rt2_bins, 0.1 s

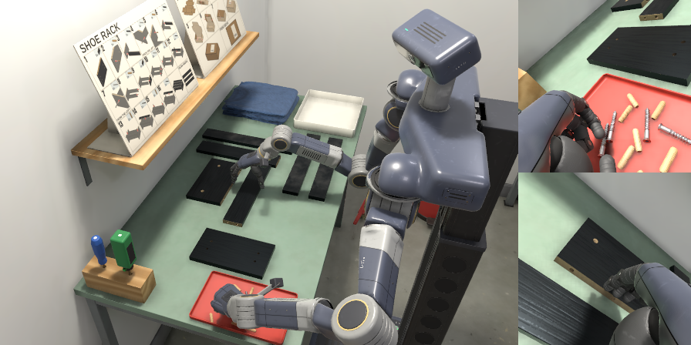R 559 -179 59, 0 1 -100, 100 0 0, 92, tips 15 -7 124, 21 100 125, 4 100 125, -12 101 122, -28 101 104. L 419 315 32, -2 -22 -98, -85 52 -10, 9, tips 17 -29 106, 18 -65 108, 6 -43 74, -10 -40 66, -21 -39 59. Base. Camera 131 1002 1093, 24 -75 -62, -95 -31 0

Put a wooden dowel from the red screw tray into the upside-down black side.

0 128 128 128 128 128 128 12 128 128 128 128 128 128 128 128 128 128 128 128 128 128 128 123 125 127 122 130 139 232 128 128 128 128 128 128 128 128 128 128 128 128 128 128 128 128 128 128
